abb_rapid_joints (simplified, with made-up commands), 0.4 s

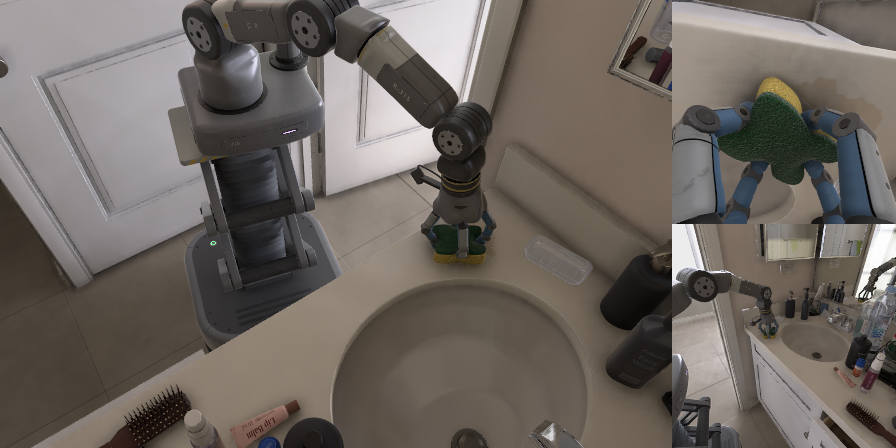R joints -30 62 52 1 56 -39, 505 283 22, 15 10 -98, 35 93 14, 57, tips 0 -36 123, 25 0 122, 0 34 123, -24 0 122. Torso joints 188. Camera 950 -108 724, -60 22 -76, 34 94 0
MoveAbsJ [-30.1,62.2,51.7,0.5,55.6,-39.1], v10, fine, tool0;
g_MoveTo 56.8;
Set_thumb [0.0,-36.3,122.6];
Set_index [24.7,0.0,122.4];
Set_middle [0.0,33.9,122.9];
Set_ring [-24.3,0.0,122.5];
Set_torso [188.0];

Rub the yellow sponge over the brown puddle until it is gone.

MoveAbsJ [-35.9,66.2,44.1,-0.6,59.5,-32.8], v150, fine, tool0;
g_MoveTo 41.9;
Set_thumb [0.0,-30.0,122.0];
Set_index [16.1,0.0,119.8];
Set_middle [0.0,23.2,119.8];
Set_ring [-14.4,0.0,119.0];
